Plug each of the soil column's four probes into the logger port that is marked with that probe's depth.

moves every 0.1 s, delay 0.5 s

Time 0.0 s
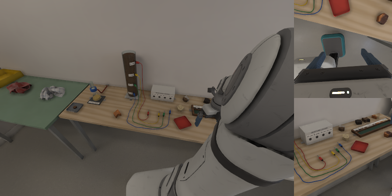C542 R582620338500600500599500514110e537515270

hold
R495503505501501500500
R488507512502502500500
R479512521503503500500
R471516529504504500500
R467518533505504500500
R465519535506504500500
R464520535506505500500
R464520535506505500500
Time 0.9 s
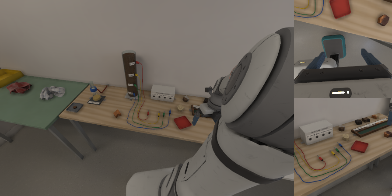C542 R577623343500600503599499511110e538515272

R465519536506505500500
R465519536506505500500
R465519536506505501500
R465519536506505501500
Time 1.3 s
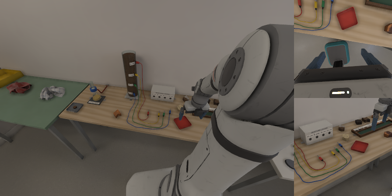C542 R563631357501600510600498504110e540515281

R465520536506505500500
R464520536506505500500
R464519536506505500500
R465519536506504500500
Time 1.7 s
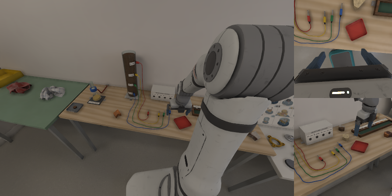C542 R548639372503598517600498497110e540518294

R465519535506504501500
R466518534506504501500
R472515529505504500500
R479512522504503500500
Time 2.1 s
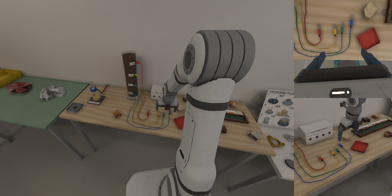C542 R532648386505597525599498489110e535523309

R487507513
R495502505
hold
hold
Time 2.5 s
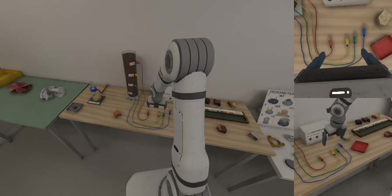C542 R519655400506595532599499483110e527530321

R500501500500500500460
R495510503499500500460
R490521506498499500460
R484533508497498500460
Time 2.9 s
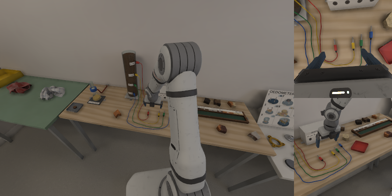C542 R515657404506594534598500482110e525532324

R481538509497497501460
R483533508498497501460
R488524506499498501460
R494512503499499500461
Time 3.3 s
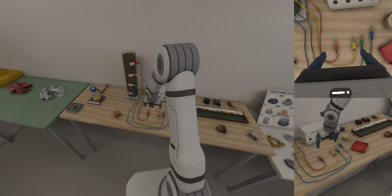C542 R513662405506594532598500482096e524534328

R498504501
hold
hold
hold
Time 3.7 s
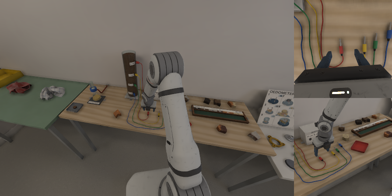C542 R506675408504596529599500486060e519544338

hold
R500509499
R500518499
R500522500501499501500
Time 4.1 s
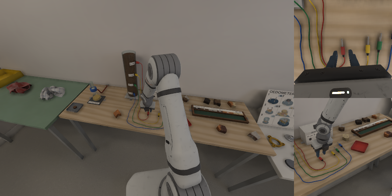C542 R506676408504596528599500486030e519545339

R500519500
R500512499
hold
hold
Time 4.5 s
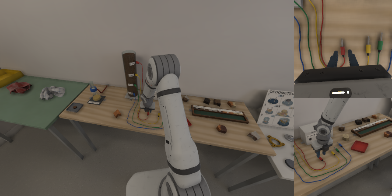C542 R506680408504596528599500486030e518547341

R500499499500500500470
hold
R500500500
hold
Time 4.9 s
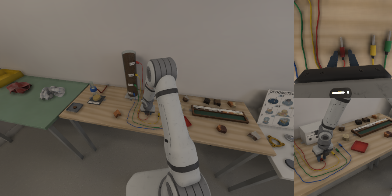C542 R506686408503596529599501487030e518550344

hold
hold
R500498500
R501490501
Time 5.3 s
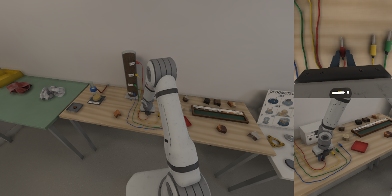C542 R506685408503596529599501487014e517550344

R502479503
R508471509500501500500
R515469517
R525480526500502500500
R532492532500503500500
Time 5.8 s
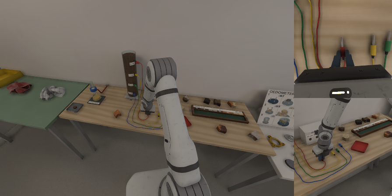C542 R506684408503596529599501487014e518549343

R536499534
R535501534500502499500
R529503532500502499500
R521506529
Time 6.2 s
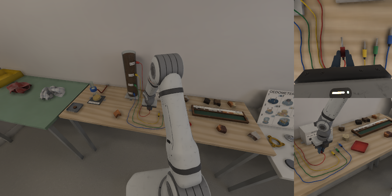C542 R512673415504596529599501485014e523545340

R514507524501501500500
R508507519
R503504511
hold
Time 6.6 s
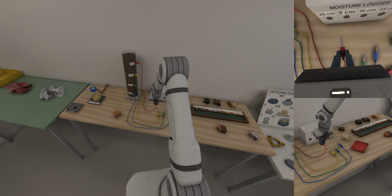C542 R526673429505596528598500482014e530551347

hold
hold
R501500503
R502500507
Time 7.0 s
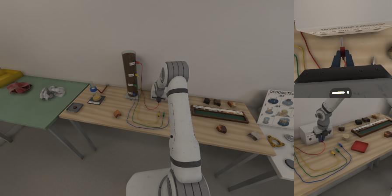C542 R530676437505596529598500481014e532557352

R503500511
R503501514
R503500514
R503500512
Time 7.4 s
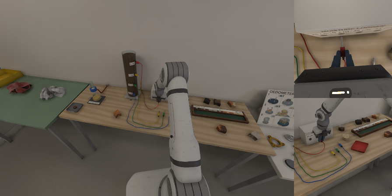C542 R530676438505595529598500481014e532557352

R503499511
R503499512
R503500513
R503500513
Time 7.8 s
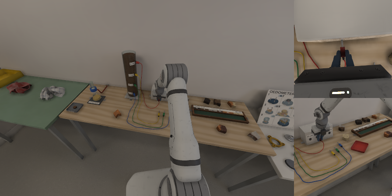C542 R531676443505596529598500481014e533561354

R503500514
R503500515
R503500514
R503500513
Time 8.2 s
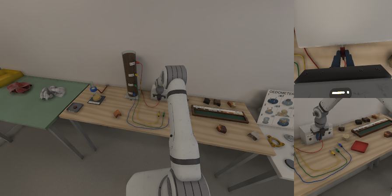C542 R531676446505596527598500481014e533563356

hold
hold
R502500505
R501500500
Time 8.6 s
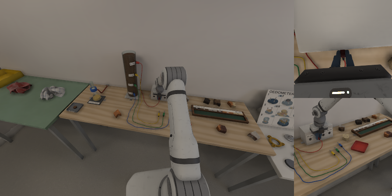C542 R532676448505596526598500481014e534565358

R500500499
hold
hold
R500500499500500500516
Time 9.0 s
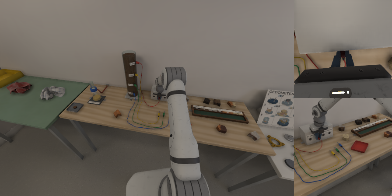C542 R532676448505596527598500481014e534565357

hold
hold
hold
hold
hold
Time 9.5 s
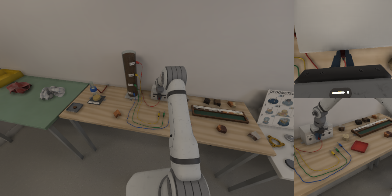C542 R532676447505596529598500481014e533564356

R500495495
R498487487
R496484474
R495487459
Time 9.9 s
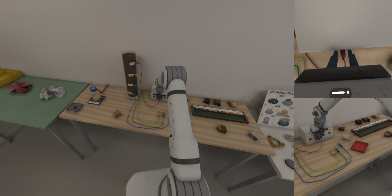C542 R532676447505596529598500481030e533563356

R495496450
R495504446
R495510447
R495512448
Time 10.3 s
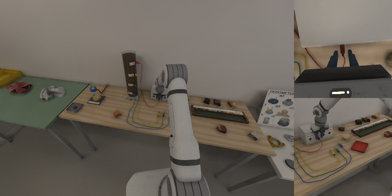C542 R531672441505596529598500481030e533557352

R496510455
R497508465
R498505478
hold
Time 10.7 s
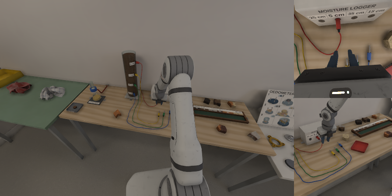C542 R529673420505596529598500481030e532546343

hold
R500501500
hold
hold
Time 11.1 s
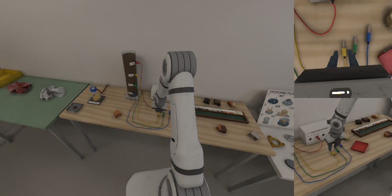C542 R528677405505596529598500481030e531542338

R501508500
R501517500
R501521500
R501519500
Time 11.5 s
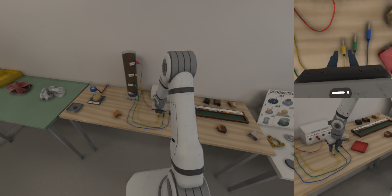C542 R528677404505596529598500481030e531542338

R501511499
hold
hold
R500499500500501500470
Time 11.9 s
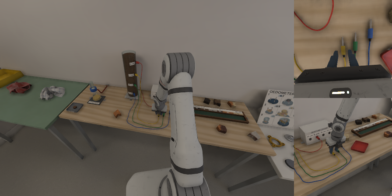C542 R528683404505596529598500481030e530545342

hold
hold
R500500500
hold
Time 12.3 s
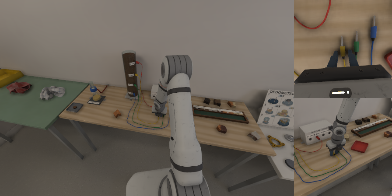C542 R528686404505596529598500481030e530547344

hold
R500498500
R501489501
R502479503
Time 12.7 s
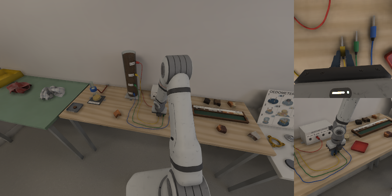C542 R528686404505596529598500480014e530547344

R509471509
R518470516
R529480524
R536492530
R539500533500499499500
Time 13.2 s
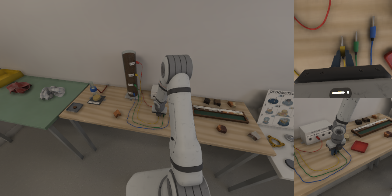C542 R528683404505596529598500480014e531544341

R539501532
R533503530
R525505528501500500500
R516508524
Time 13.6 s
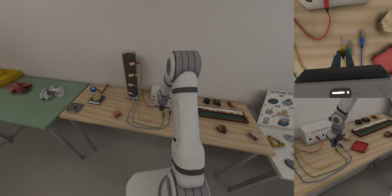C542 R537673412505596528598501480014e537543340

R509508519
R503505510
R501501503
R500499500
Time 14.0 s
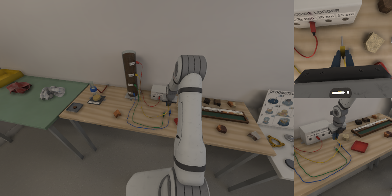C542 R552674426505596528598500481014e545550346

hold
hold
R500500502
R501500506
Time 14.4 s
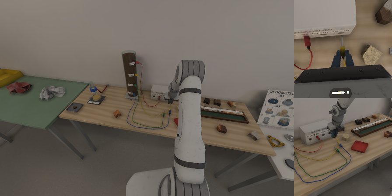C542 R555677432505596529598500481014e546554349

R502500511
R503500514
R503500513
R503500512
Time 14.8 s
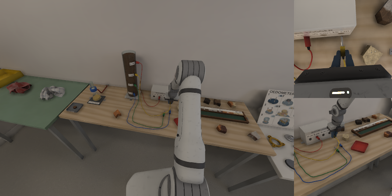C542 R555676433505595529598500481014e546555350

R503499512
R503500512
R503500513
R503501514
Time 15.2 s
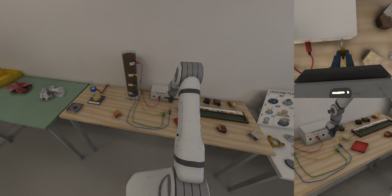C542 R556677437505596528598500481014e547558352

R503501515
R503500514
R503500513
R503500512
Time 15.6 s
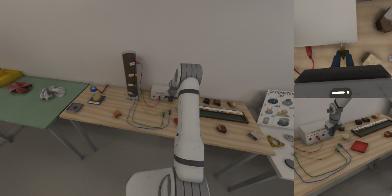C542 R557676440505596527598500481014e547560354

R502500511
R502500510
R501500504
R500500499
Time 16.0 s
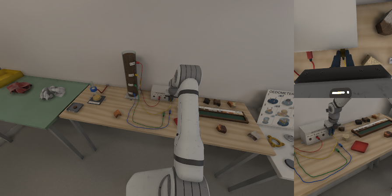C542 R557676443505596527598500481014e547562355

R500500498
hold
hold
R500499500500500500500
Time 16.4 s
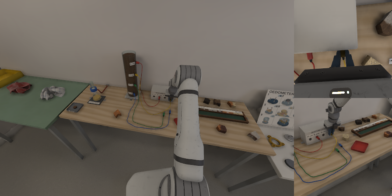C542 R557676442505596527598500481014e547561355

hold
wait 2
R500499499500500500516
hold
hold
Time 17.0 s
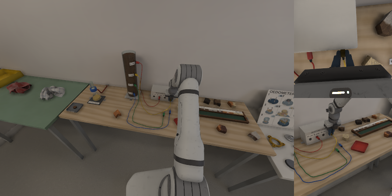C542 R557676442505596529598500481014e547561354

R500500500
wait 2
R499497496
R497490488
R492485478501501500500
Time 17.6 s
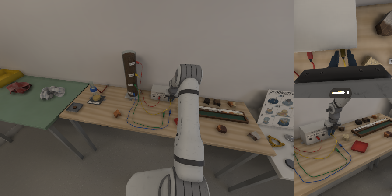C542 R557676442505596529598500481030e547560354

R486486466501502500500
R480493458500502500500
R477503455499503500500
R475509455499503500500
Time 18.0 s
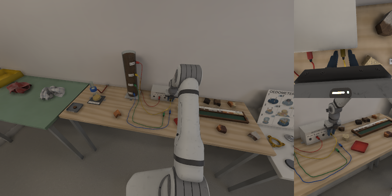C542 R557676441505596529598500481030e547558352

R475512456500503500500
R478510461500503500500
R483508470
R489506480
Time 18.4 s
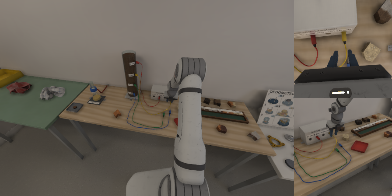C542 R550671426506595529598500479030e542547344

R494503491
hold
R500500500500501500500
hold
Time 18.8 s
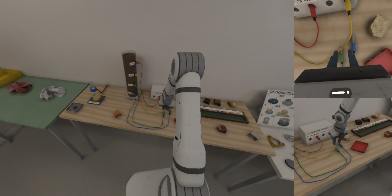C542 R541676409508595529597500475030e537542339

hold
hold
R500509497500500500492
R499518494
